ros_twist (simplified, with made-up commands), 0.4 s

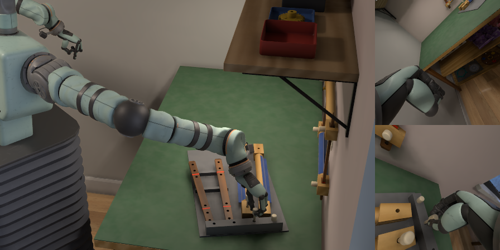R 343 -749 75, 0 0 -100, -3 -100 0, 8, tips 13 29 104, 20 49 105, 6 50 105. L 392 289 158, 0 0 -100, -83 56 0, 0, tips 18 -37 68, 15 -39 104, 5 -37 63. Base. Camera -552 -1535 1084, 54 65 -53, 76 -64 -1

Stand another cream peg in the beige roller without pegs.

right_twist: {linear: {x: 0.121, y: 0.041, z: 0.050}, angular: {x: 0.00, y: 0.00, z: 0.20}}
right_gripper: {position: 0.000}
right_thumb: {thumb_x: 0.000, thumb_y: 0.000, thumb_z: 0.000}
right_index: {index_x: 0.000, index_y: 0.000, index_z: 0.000}
right_middle: {middle_x: 0.000, middle_y: 0.000, middle_z: 0.000}
left_twist: {linear: {x: 0.000, y: 0.000, z: 0.000}, angular: {x: 0.00, y: 0.00, z: 0.00}}
left_gripper: {position: 0.000}
left_thumb: {thumb_x: 0.000, thumb_y: 0.000, thumb_z: 0.000}
left_index: {index_x: 0.000, index_y: 0.000, index_z: 0.000}
left_middle: {middle_x: 0.000, middle_y: 0.000, middle_z: 0.000}
cmd_vel: {linear: {x: 0.000, y: 0.000}, angular: {z: 0.000}}
